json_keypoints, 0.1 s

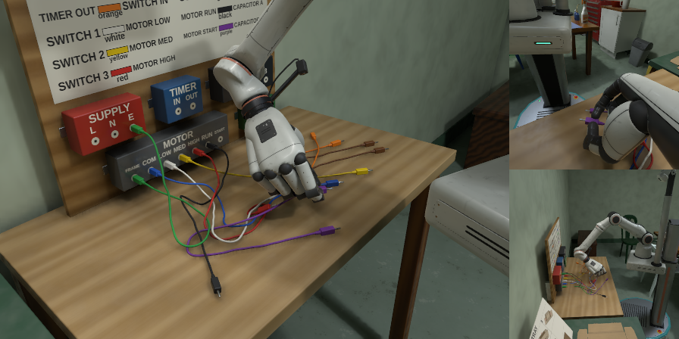R 401 224 50, -22 -45 -86, -90 44 -1, 0, tips 25 52 154, 26 79 157, 9 64 88, -14 61 79, -32 60 71. Base. Camera -189 637 497, 79 -37 -48, -44 -90 -4
{"arm": {"points": [427.4, 278.5, 153.5, 410.3, 219.6, 49.9, 392.4, 228.4, 49.7], "thumb": [25.1, 51.6, 154.1], "index": [26.5, 79.4, 156.6], "middle": [9.4, 64.1, 88.3], "ring": [-14.1, 61.4, 78.9], "little": [-31.7, 60.0, 71.3]}, "base": [0.0, 0.0, 0.000]}

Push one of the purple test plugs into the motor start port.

{"arm": {"points": [438.0, 274.6, 168.8, 411.6, 217.1, 66.3, 395.0, 228.8, 66.0], "thumb": [26.1, 65.6, 147.1], "index": [28.5, 65.4, 148.6], "middle": [9.4, 64.8, 88.5], "ring": [-14.2, 61.6, 79.2], "little": [-30.7, 59.0, 72.3]}, "base": [0.0, 0.1, 0.000]}
